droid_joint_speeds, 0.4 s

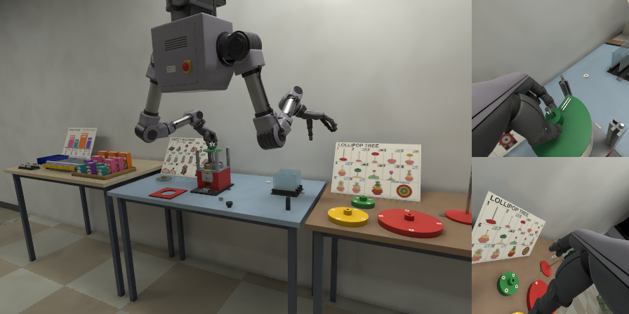R joints 5 12 122 146 92 -150, 480 -354 354, 5 -39 -92, 70 -64 30, 96, tips 15 -12 123, 26 105 124, 5 106 125, -16 106 122, -40 102 103. L joints -14 20 122 26 -69 12, 406 292 260, -3 -23 -97, -100 5 2, 12, tips 15 -27 124, 22 -63 125, 5 -45 63, -12 -43 55, -28 -40 51. Torso joints 694. Base. Camera -842 -836 524, 78 59 -20, 60 -80 -4

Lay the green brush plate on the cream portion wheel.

[0.00, 0.00, 0.00, 0.00, 0.00, 0.00, 0.00, 0.000, 0.000, 0.000, 0.000, 0.000, 0.000, 0.000, 0.000, 0.000, 0.000, 0.000, 0.000, 0.000, 0.000, 0.000, -0.01, -0.17, -0.39, -0.04, 0.32, -0.27, 1.00, 0.000, 0.000, 0.000, 0.000, 0.000, 0.000, 0.000, 0.000, 0.000, 0.000, 0.000, 0.000, 0.000, 0.000, 0.000, 0.000, 0.000, 0.000, 0.000]
